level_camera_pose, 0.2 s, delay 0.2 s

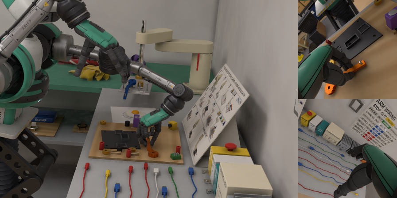R -92 324 1174, 0 100 0, 100 0 -7, 96, tips 15 -12 123, 21 106 124, 4 106 125, -13 107 122, -28 104 102. L 52 687 1636, 0 100 -1, 100 0 6, 6, tips 15 -35 124, 23 -57 126, 6 -57 126, -10 -40 60, -21 -40 54. Base. Camera 713, 2 31 95, 100 -8 0
R477581544500600500600500493096t500500500i500500500m500500500r500500500l500500500 L513672659500600499600500506006t500500500i500500500m500500500r500500500l500500500 B500500500

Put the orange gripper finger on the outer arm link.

L513666661500600499600500498000t503477491i498512495m499512495r500499497l500499498
